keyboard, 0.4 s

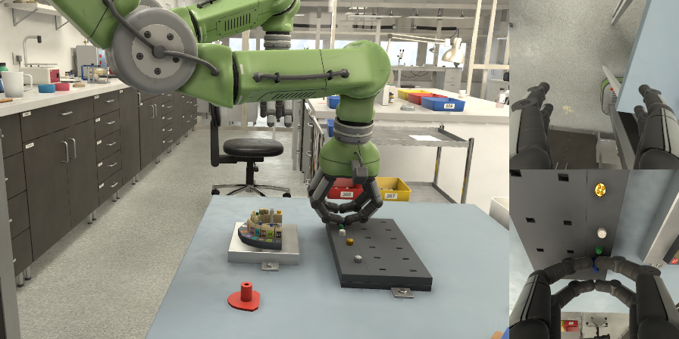R 152 271 778, -1 98 22, -100 0 -5, 2, tips 18 -9 131, 18 9 131, -18 7 131, -18 -6 131. L 49 141 1097, 0 100 0, 9 0 -100, 126, tips 18 74 147, 18 -74 147, -18 -74 147, -18 74 147. Base. Camera 298, 1 24 97, 100 -2 0

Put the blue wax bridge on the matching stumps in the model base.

R> d1 r4 x2 thumb 0 4 -1 index 0 -6 -2 middle 0 -2 -2 ring 0 2 -2
